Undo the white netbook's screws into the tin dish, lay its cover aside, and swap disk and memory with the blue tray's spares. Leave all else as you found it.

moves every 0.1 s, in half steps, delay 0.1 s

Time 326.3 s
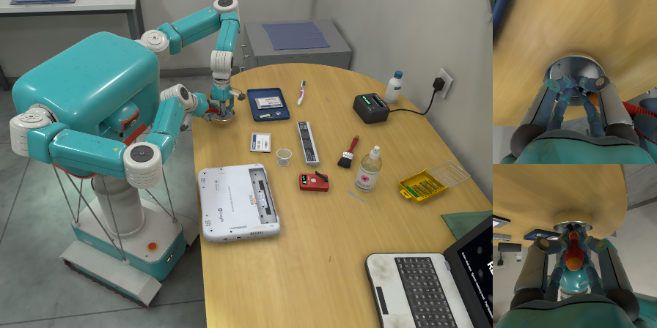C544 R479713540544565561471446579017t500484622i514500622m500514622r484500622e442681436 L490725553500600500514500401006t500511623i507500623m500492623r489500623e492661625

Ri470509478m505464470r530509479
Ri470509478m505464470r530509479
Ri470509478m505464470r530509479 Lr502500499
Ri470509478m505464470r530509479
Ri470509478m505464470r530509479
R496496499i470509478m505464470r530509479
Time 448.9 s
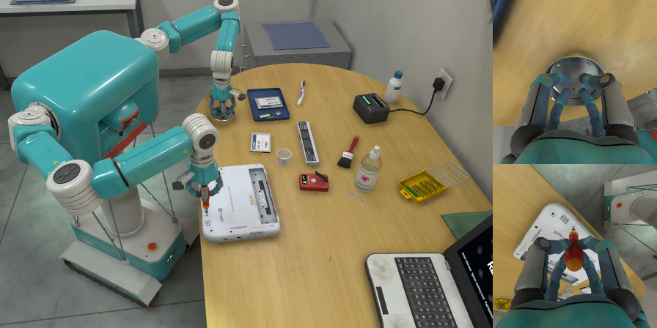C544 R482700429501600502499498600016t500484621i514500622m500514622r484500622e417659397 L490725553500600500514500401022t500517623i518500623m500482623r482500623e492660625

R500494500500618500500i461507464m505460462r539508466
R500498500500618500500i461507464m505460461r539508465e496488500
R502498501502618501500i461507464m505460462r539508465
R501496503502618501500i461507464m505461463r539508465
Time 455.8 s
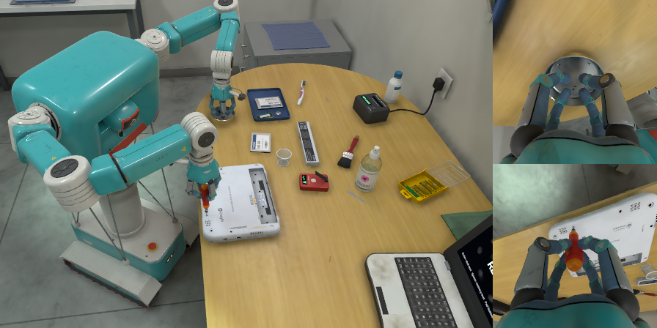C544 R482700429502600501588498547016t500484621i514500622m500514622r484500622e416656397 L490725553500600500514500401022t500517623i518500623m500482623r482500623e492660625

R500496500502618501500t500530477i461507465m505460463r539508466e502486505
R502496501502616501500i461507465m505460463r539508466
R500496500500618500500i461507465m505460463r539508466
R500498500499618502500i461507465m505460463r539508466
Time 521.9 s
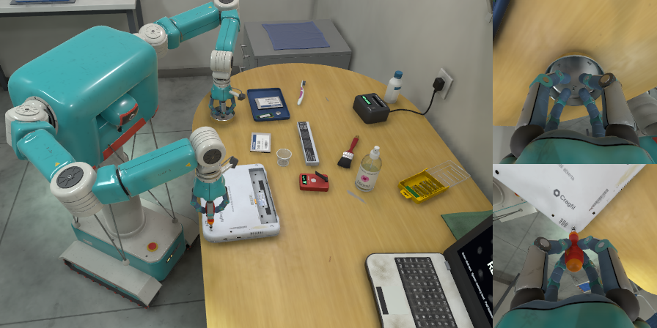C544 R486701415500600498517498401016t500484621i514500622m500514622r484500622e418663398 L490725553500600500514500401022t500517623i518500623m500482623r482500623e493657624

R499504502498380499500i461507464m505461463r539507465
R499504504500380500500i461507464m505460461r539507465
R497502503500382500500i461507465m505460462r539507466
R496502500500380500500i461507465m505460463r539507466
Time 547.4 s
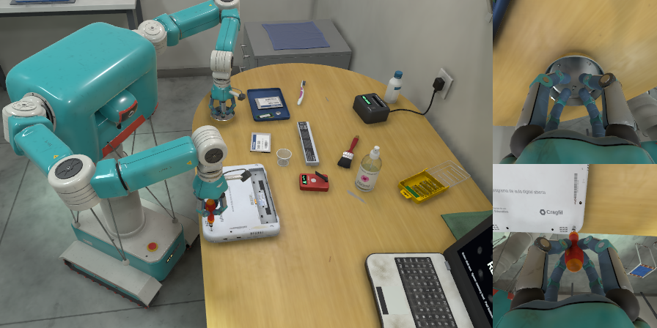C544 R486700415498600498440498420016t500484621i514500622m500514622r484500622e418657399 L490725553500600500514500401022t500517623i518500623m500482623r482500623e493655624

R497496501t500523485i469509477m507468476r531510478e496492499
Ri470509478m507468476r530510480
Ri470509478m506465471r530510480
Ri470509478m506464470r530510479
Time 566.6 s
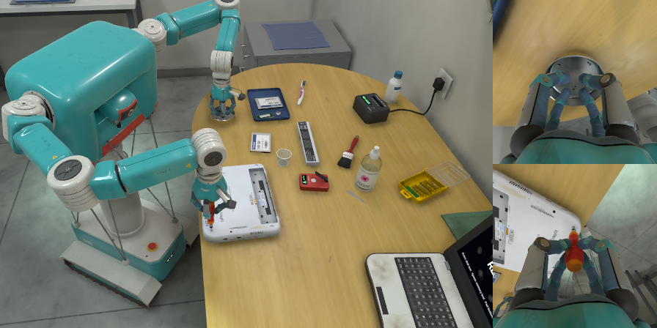C544 R486700415497600501401497514016t500485621i514500622m500514622r484500622e417658398 L490725553500600500514500401022t500517623i518500623m500482623r482500623e493656624

R499486502t500525482i466509472m506465471r535509473
R499484502t500522486i470509478m507469478r530510480
R497482501i470509478m507467474r530510479
R497486501i470509478m506464470r530510479
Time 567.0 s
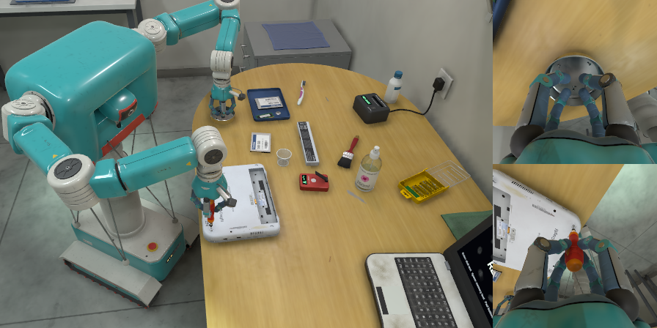C544 R486698415497600501401497514017t500484621i514500622m500515622r484500622e417657399 L490725553500600500514500401022t500517623i518500623m500482623r482500623e493656624

Ri470509478m506464470r530509479
Ri470509478m506464470r530509479
Ri470509478m506465470r530509479
Ri470509478m506465470r530509479
R498498499500526500500i470509478m506465470r530509479
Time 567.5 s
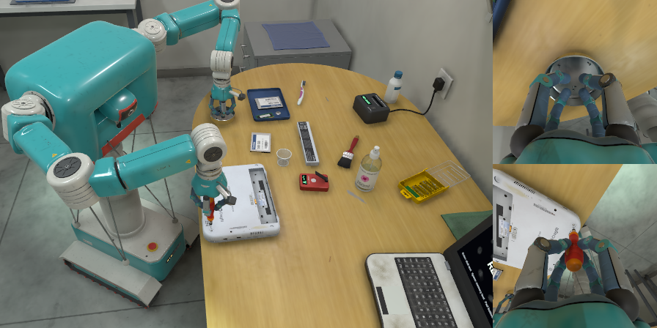C544 R486697415497600501401497514017t500484622i514500622m500514622r484500622e417656399 L490725553500600500514500401022t500517623i518500623m500482623r482500623e493656624

R497500501500572500500i470509478m506465471r530509479
R497502501500606500500i470509478m506465471r530509479e495498496
R497500503500616500500t500524484i468508476m506463468r532509477
R497498503499618502500t500527481i465508471m505461463r535508472
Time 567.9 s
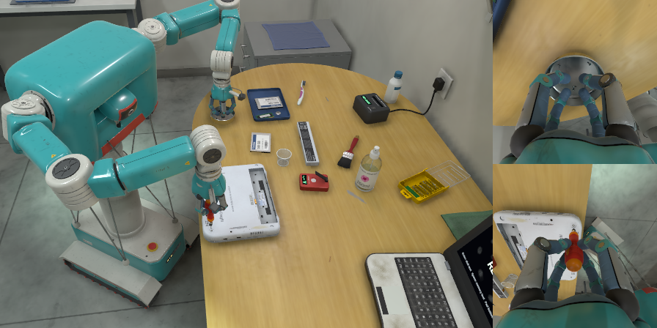C544 R486698415498600502424498565017t500484622i514500622m500514622r484500622e417657398 L490725553500600500514500401022t500517623i518500623m500482623r482500623e493656624

R497500501499618502500t500529478i462507466m505459458r538508467
R499498502500618500500t500530476i461506464m504458457r540507465
R499498504500618500500i461507464m505460461r540507465e495496496
R499498504499618502500i461507464m505461464r539507465
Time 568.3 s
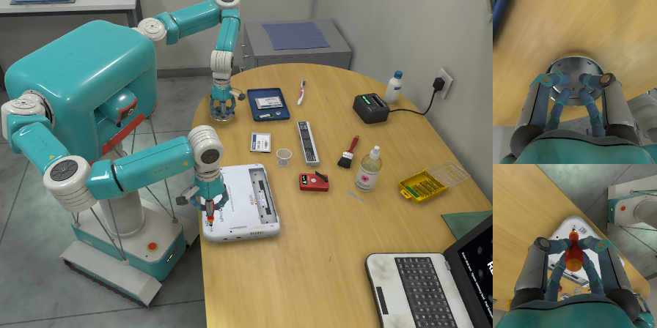C544 R486698415501600502501498600016t500484621i514500622m500514622r484500622e416657397 L490725553500600500514500401022t500517623i518500623m500482623r482500623e493656624

R501498503499616502500i461507464m505461464r539507465
R499498502500618500500i461507464m505460462r539507465
R499498502500620500500i461507464m505460462r539507465
R499498502500618500500i461507464m505460462r539507465e500494500
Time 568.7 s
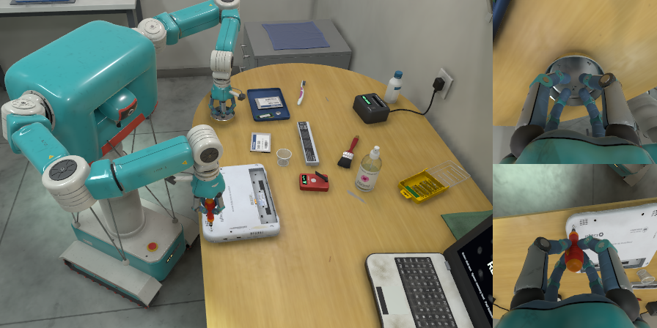C544 R486698416502600501577498564016t500484621i514500622m500514622r484500622e415657397 L490725553500600500514500401022t500517623i518500623m500482623r482500623e493656624

R501500503500618500500i461507464m505460463r539507465
R500498500500618500500i461507464m505460463r539507465
R500498500502620501500t500530477i461507464m505460462r539507465
R500498500502616501500i461507464m505460462r539507465
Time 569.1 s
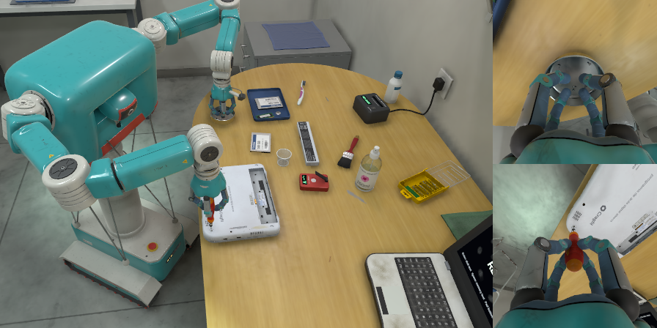C544 R486699416502600499598498482016t500484621i514500622m500514622r484500622e416656397 L490725553500600500514500401022t500517623i518500623m500482623r482500623e493656624

R500498500500618500500i461507464m505460462r539507465
R500498500499618502500i461507464m505460463r539507465
R501500498499618502500i461507464m505460463r539507465
R501500498500618500500i461507464m505460462r539507465e501486503
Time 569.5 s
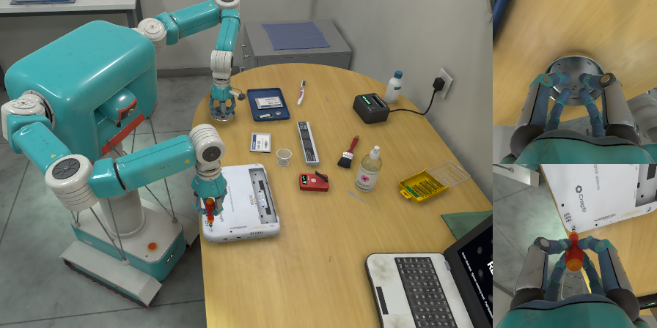C544 R486699416500600498550498413016t500484621i514500622m500514622r484500622e417657398 L490725553500600500514500401022t500517623i518500623m500482623r482500623e493656624

R498498499500618500500i461507464m505460462r539508465
R496496499500618500500i461507464m505460462r539508465
R496500499500618500500i461507464m505460463r539508465
R499498497500594500500i461507464m505460463r539508465
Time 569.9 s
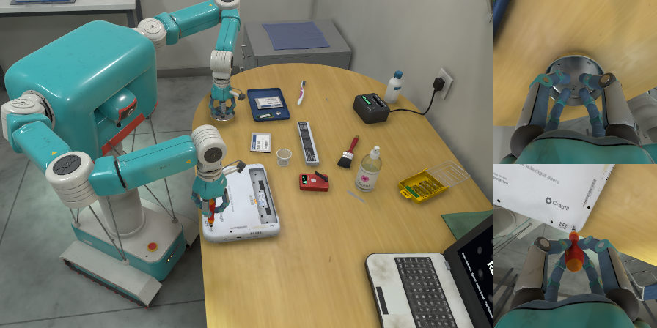C544 R486700415499600498466498406016t500484621i514500622m500514622r484500622e417655399 L490725553500600500514500401022t500517623i518500623m500482623r482500623e493656624

R498496499500546500500i461507464m505460462r539508465
R497496501500512500500t500528480i463508468m505462466r537508469
Rt500523485i469509477m507468475r532510477
Ri470509478m507468475r530509479
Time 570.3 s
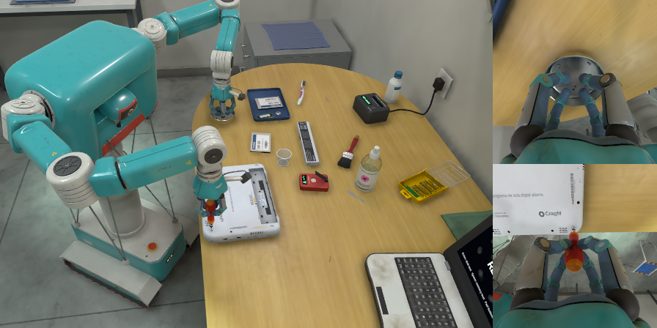C544 R486700415499600498438498422017t500484621i514500622m500515622r484500622e417656399 L490725553500600500514500401022t500517623i518500623m500482623r482500623e493656624

R499498502t500523486i470509478m506464471r530509479
R497500501i470509478m506464471r530509479
R497504501i470509478m506465471r530509479
R497506501i470509478m506465471r530509479
R499504502500474500500i470509478m506465471r530509479e500498500
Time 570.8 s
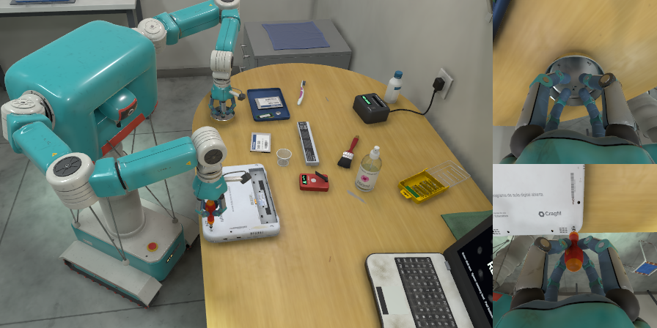C544 R486700415499600498438498421017t500484622i514500622m500514622r484500622e417656399 L490725553500600500514500401022t500517623i518500623m500482623r482500623e493656624

R499504502500428500500t500526482i467508473m505462466r534509474
R499504502500394500500t500528479i464507469m505460461r537508470
R499504502500382500500t500531476i461506464m504458456r540507465
R499504504500382500500i461507464m505459460r540507465e497502497
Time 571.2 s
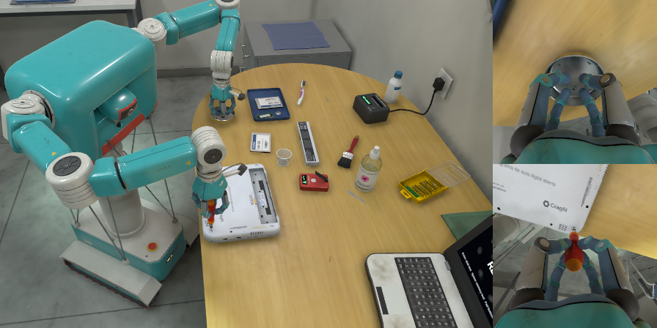C544 R486700415500600498478498402017t500484622i514500622m500514622r484500622e417656398 L490725553500600500514500401022t500517623i518500623m500482623r482500623e493656624

R497504503500382500500i461507464m505461465r539507465
R497504501500380500500i461507464m505462466r539507465
R497504501500378500500i461507464m505461463r539507465
R497504503500378500500i461507464m505460462r539507465e495502496
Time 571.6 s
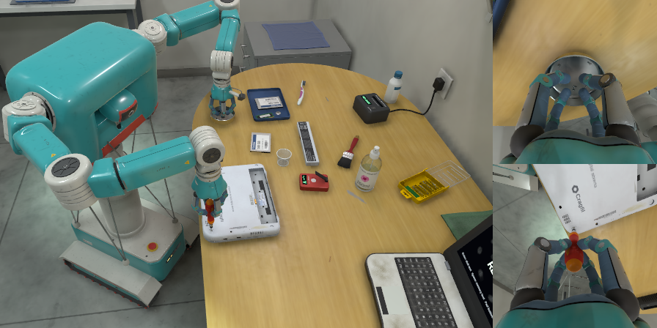C544 R486700416501600498560498420016t500484622i514500622m500514622r484500622e416656398 L490725553500600500514500401022t500517623i518500623m500482623r482500623e493656624

R497504503501380498500i461507464m505460462r539507465 Le501496498
R497504501501380498500i461507464m505461463r539507465
R496504500500380500500i461507464m505461463r539507465
R496504500498380499500i461507464m505461463r539507465
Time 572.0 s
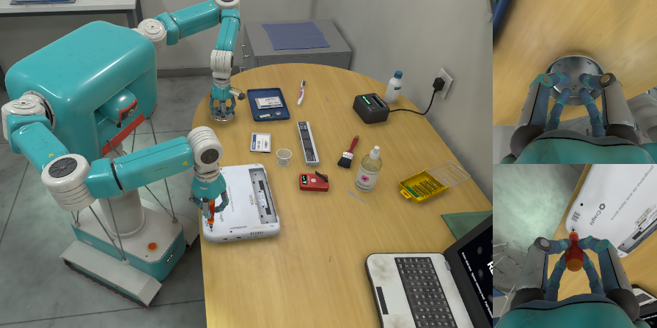C544 R486700416503600500600497496016t500484622i514500622m500514622r484500622e415656397 L490725553500600500514500401022t500517623i518500623m500482623r482500623e493656624

R497504501500380500500i461507464m505461463r539507465
R496504499500380500500i461507464m505460463r539507465
R496504499500380500500i461507464m505460463r539507465
R498504499500382500500i461507464m505460463r539507465e500502500
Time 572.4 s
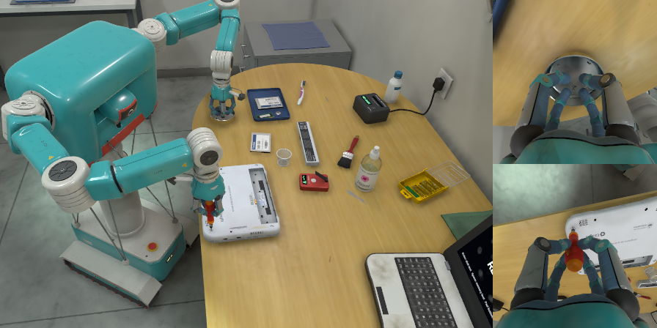C544 R486700416502600502567498574016t500484621i514500622m500514622r484500622e415658397 L490725553500600500514500401022t500517623i518500623m500482623r482500623e493656624

R498504499500382500500i461507464m505461463r539507465
R498504499500380500500i461507465m505461464r539507466
R498504499500380500500i461507464m505460463r539508465
R498504499500380500500i461507465m505460463r539508466e503500503
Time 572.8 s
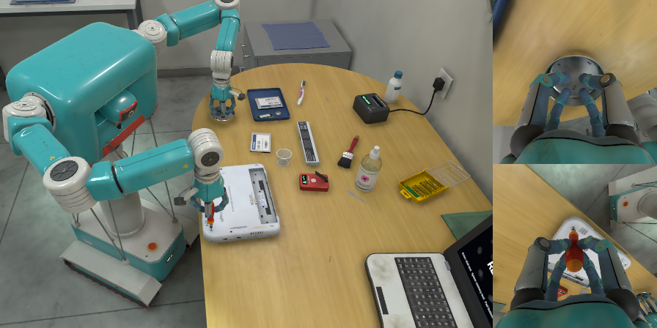C544 R486700416500600502487498599016t500484621i514500622m500514622r484500622e416658397 L490725553500600500514500401022t500517623i518500623m500482623r482500623e493656624

R500504500500382500500i461507464m505460463r539508465
R500504500501382498500i461507464m505461463r539508465
R500504500500380500500i461507464m505461463r539508465
R500504500500406500500i461507464m505461463r539508465e503500503
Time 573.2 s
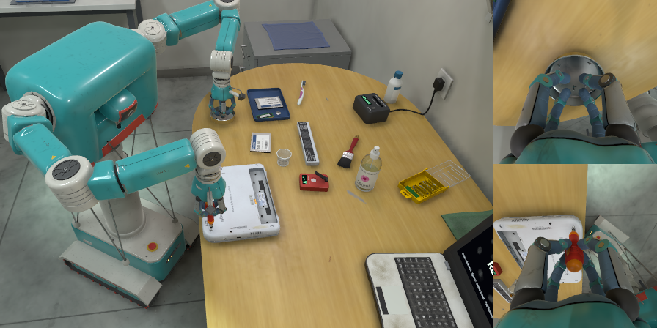C544 R486700415499600501416498554016t500484621i514500622m500514622r484500622e417658398 L490725553500600500514500401022t500517623i518500623m500482623r482500623e493656624

R500504500500452500500i461507464m505460463r539508465
Ri461507464m505460463r539508465
Rt500530477i461507465m505461464r539508466
Ri461507465m505461464r539508466
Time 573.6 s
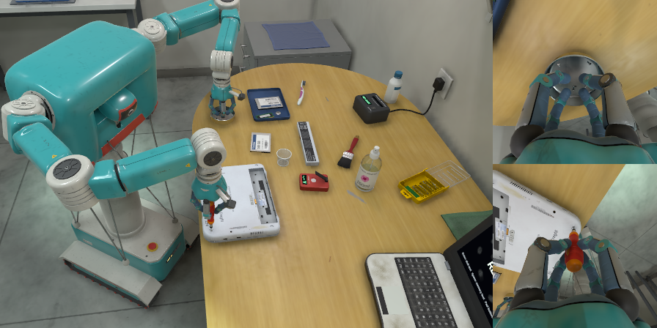C544 R486700415498600500401498514016t500484621i514500622m500514622r484500622e417657398 L490725553500600500514500401022t500517623i518500623m500482623r482500623e493656624

R497502501i461507465m505460463r539508466
R497498501i461507465m505460463r539508466
R497496501i461507465m505460463r539508466
R499492502i461507465m505460463r539508466
R499488502i461507465m505460463r539508466
R499486502t500528479i463508468m505462466r537508469
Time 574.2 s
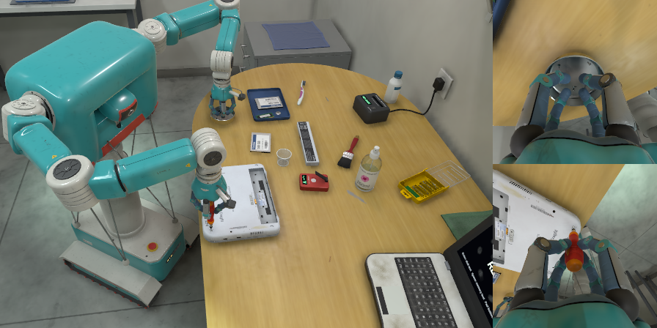C544 R486700415498600500401498514016t500484622i514500622m500514622r484500622e417657398 L490725553500600500514500401022t500517623i518500623m500482623r482500623e493656624

R498484499t500524485i469509477m507468476r531510478
R498484499t500523485i470509478m507468475r530510479
R497486501i470509478m506465471r530510479
Ri470509478m506465471r530510479
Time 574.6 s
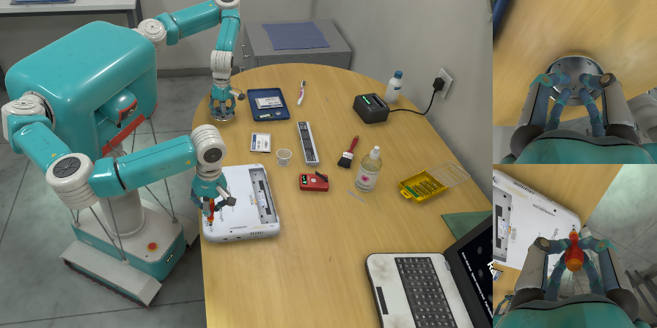C544 R486698415498600501401498514017t500484622i514500622m500514622r484500622e417656399 L490725553500600500514500401022t500517623i518500623m500482623r482500623e493656624

Ri470509478m506465471r530509479
Ri470509478m506465471r530509479
Ri470509478m506465471r530509479
R498498499500526500500i470509478m506465471r530509479
R497500501500572500500i470509478m506465471r530509479
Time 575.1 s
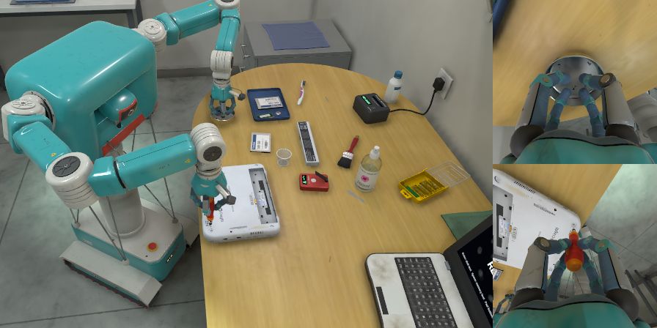C544 R486697415498600501401498516017t500484622i514500622m500514622r484500622e417656399 L490725553500600500514500401022t500517623i518500623m500482623r482500623e493656624

R497502501500606500500i470509478m506465471r530509479
R497502503499616502500t500524484i468508476m506463469r532509477e495498496
R497500503501616503500t500527481i465508471m505461464r535508472
R499496504502618501500t500529478i462507467m505459459r538508468
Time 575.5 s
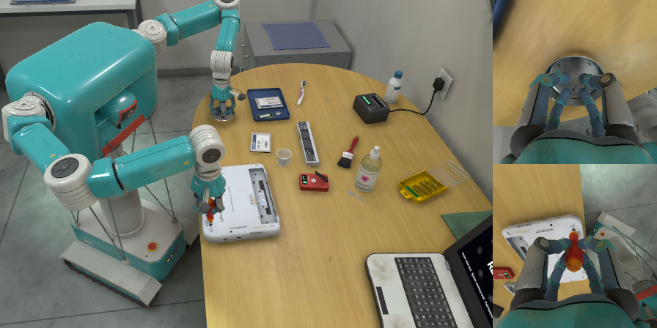C544 R485698415498600502440498580017t500484622i514500622m500514622r484500622e416656398 L490725553500600500514500401022t500517623i518500623m500482623r482500623e493656624

R499494502500618500500t500531476i461506464m505459458r540507465
R497500503499618502500i461506464m505460462r539507465
R499500504499618502500i461507464m505461464r539507465e496496499
R501498503500618500500i461507464m505461463r539507465
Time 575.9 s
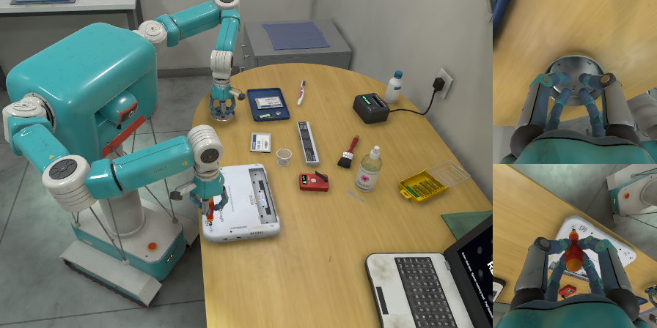C544 R485698416500600502522498597016t500484622i514500622m500514622r484500622e416657397 L490725553500600500514500401022t500517623i518500623m500482623r482500623e493656624

R499498502500618500500i461507464m505460462r539507465
R499502502499618502500i461507464m505460462r539507465
R502498501499618502500i461507464m505460462r539507465e499494502
R501498503500618500500t500530476i461507464m505460463r539507465
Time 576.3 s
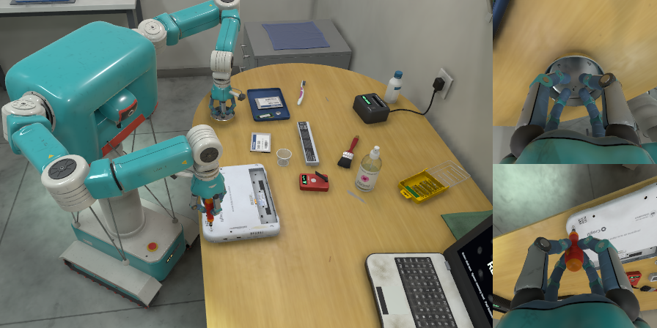C544 R486699416502600501589498546016t500484622i514500622m500514622r484500622e415656397 L490725553500600500514500401022t500517623i518500623m500482623r482500623e493656624

R500498500500618500500i461507464m505460463r539507465
R500500500500618500500i461507464m505460462r539507465
R500498500500618500500i461507464m505460462r539507465
R500498500500618500500i461507464m505460463r539507465
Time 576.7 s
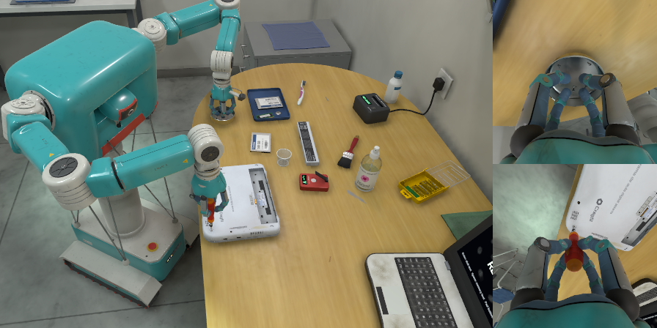C544 R486699416502600499592497461016t500484621i514500622m500514622r484500622e416655397 L490725553500600500514500401022t500517623i518500623m500482623r482500623e493656624

R500498500502618501500i461507464m505461463r539507465e503492503
R500500500502620501500i461507464m505460463r539507465
R499498497500618500500i461507464m505460462r539508465
R499498497499618502500i461507464m505460462r539508465
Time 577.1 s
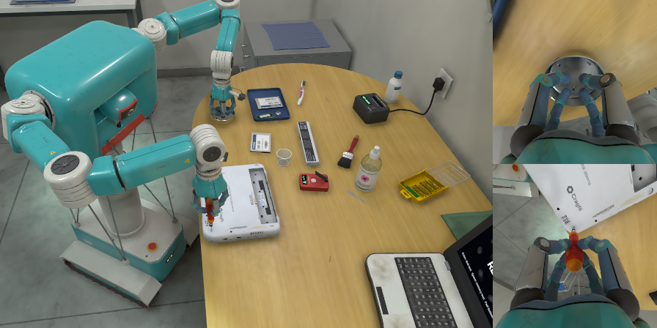C544 R486699416500600498530498405016t500484621i514500622m500514622r484500622e416655398 L490725553500600500514500401022t500517623i518500623m500482623r482500623e493656624

R498498499499618502500i461507464m505460463r539508465
R497498501500618500500i461507464m505461463r539508465
R496498499500592500500t500530477i461507464m505460463r539508465e498492499
R496498499500546500500i461507465m505460463r539508466
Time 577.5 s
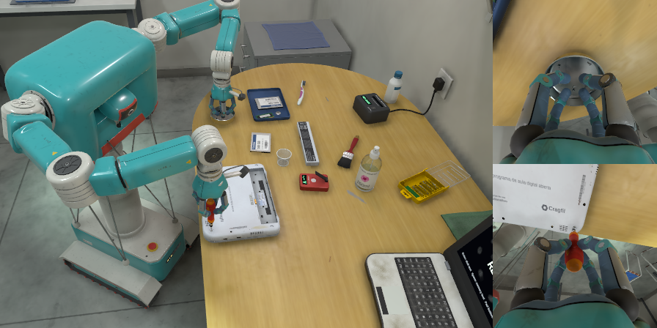C544 R486700415499600498448498415016t500484621i514500622m500514622r484500622e417655399 L490725553500600500514500401022t500517623i518500623m500482623r482500623e493656624

Rt500528479i463507468m506462466r537508469
Rt500523485i469509477m507468476r531510478
R500496500i470509478m507468475r530510479
Ri470509478m506465471r530510479
Ri470509478m506465471r530510479
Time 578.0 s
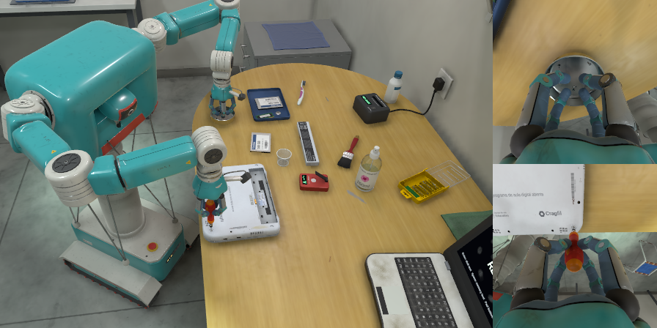C544 R486700415498600499438498421017t500484622i514500622m500514622r484500622e417654399 L490725553500600500514500401022t500517623i518500623m500482623r482500623e493656624

R497498501i470509478m506465471r530510479
R498500499i470509478m506465471r530509479
R500504500i470509478m506465471r530509479
R500506500i470509478m506465471r530509479
R499504502500474500500i470509478m506465471r530509479
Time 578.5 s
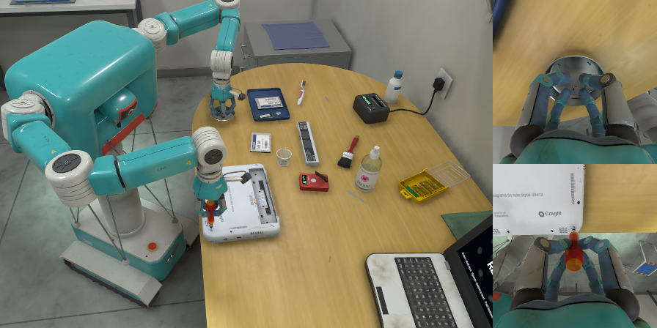C544 R486700415499600499438498421017t500484622i514500622m500514622r484500622e417654399 L490725553500600500514500401022t500517623i518500623m500482623r482500623e493656624

R497504501500428500500t500526482i467508473m506462466r534509474
R499504502500394500500t500528479i463507469m505460461r537508470
R499504502500384500500t500530476i461506464m505458458r540507465
R499504504500380500500i461506464m505460461r539507465e495502496
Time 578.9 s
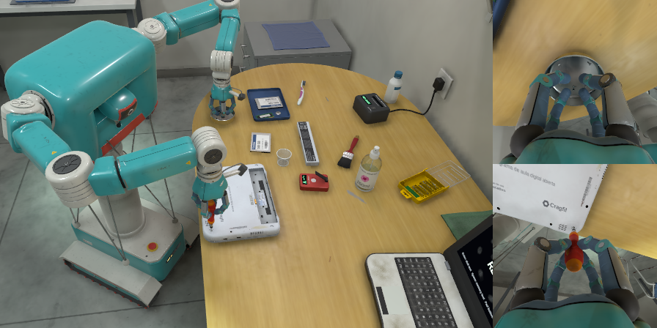C544 R487700415499600498478498402017t500484622i514500622m500514622r484500622e417655399 L490725553500600500514500401022t500517623i518500623m500482623r482500623e493656624

R497504503500380500500i461507464m505461465r539507465
R497504503500380500500i461507464m505462466r539507466
R497504501501380498500i461507464m505461464r539507466
R496504500501380498500i461507464m505460463r539507466e493502495
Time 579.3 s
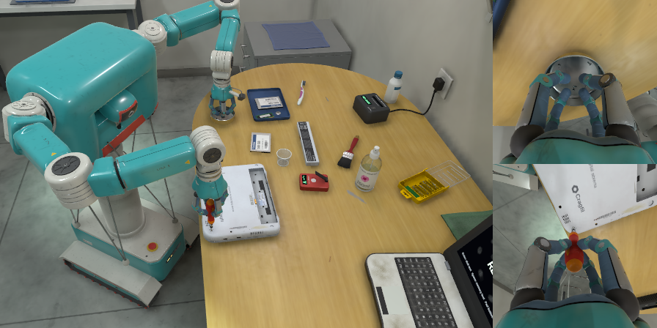C544 R487700416501600498561498420016t500484621i514500622m500514622r484500622e416656398 L490725553500600500514500401022t500517623i518500623m500482623r482500623e493656624

R495504502500382500500i461507464m505460463r539507466
R495504502498380499500i461507464m505461463r539507465
R497504501500380500500t500528480i464507469m506464469r537508470
R498504499500382500500t500530477i461507464m505461464r539507466
